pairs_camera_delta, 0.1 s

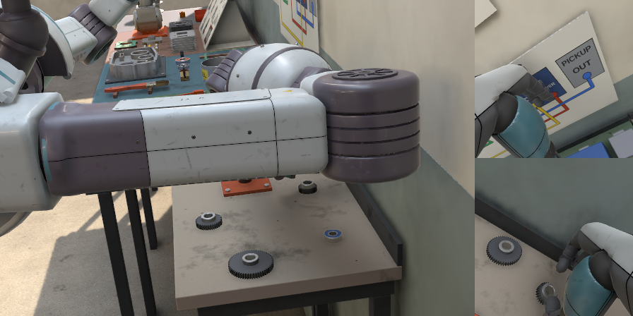R 136 35 1245, 13 89 43, 98 -17 6, 26, tips 24 26 133, 25 90 135, 8 54 93. L 58 -382 1466, 9 92 39, -98 15 -12, 119, tips 21 13 152, 30 -130 154, 6 -130 154. Camera 563, -9 -92 -39

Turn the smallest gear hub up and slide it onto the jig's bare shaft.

R: position x=+0 y=+5 z=+3 rotation rx=+0.2 ry=+0.0 rz=-0.1 grip=-1 thumb thumb_x=+0 thumb_y=+0 thumb_z=+0 index index_x=-1 index_y=+0 index_z=+0 middle middle_x=+0 middle_y=+0 middle_z=+1 | L: position x=+0 y=+0 z=-1 rotation rx=+0.0 ry=+0.0 rz=+0.0
